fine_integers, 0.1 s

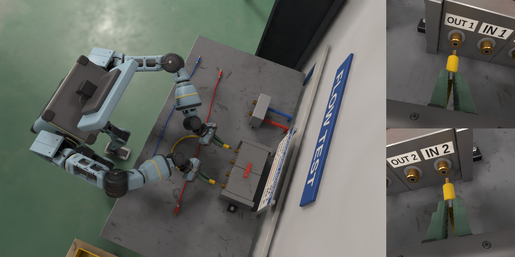R 741 -62 70, 82 0 -58, 0 -100 0, 10. L 743 143 70, 81 0 -58, 0 -100 0, 10. Base. Camera 756 -494 1737, -10 37 -93, 93 37 5
74051,-6191,7011,-27893,79,-14398,985,74288,14255,7031,-27919,3,-14376,991,0,0,0

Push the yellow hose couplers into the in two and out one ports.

74116,-6140,7070,-27841,39,-14455,0,74352,14256,7055,-27913,-26,-14377,0,-1,17,0
